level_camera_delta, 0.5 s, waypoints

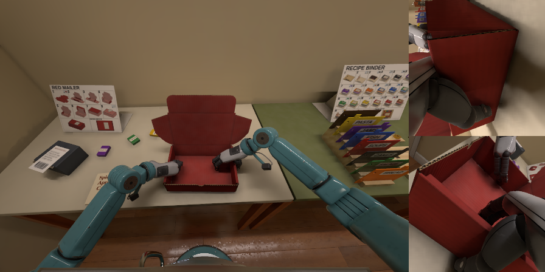R 96 550 311, -3 100 0, -100 -3 5, 60, tips 15 10 124, 21 87 125, 4 83 124. L -138 537 328, -5 66 75, -100 -3 -4, 3, tips 17 -35 124, 23 -53 120, 7 -54 120. Base. Head 0 48. Camera 566, 0 74 67, 100 0 0

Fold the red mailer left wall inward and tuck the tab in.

R502509499499500497498t500501500i500499500m500499500 L502513502503502500501t500501500i500499500m500499500 B500500500 E499500
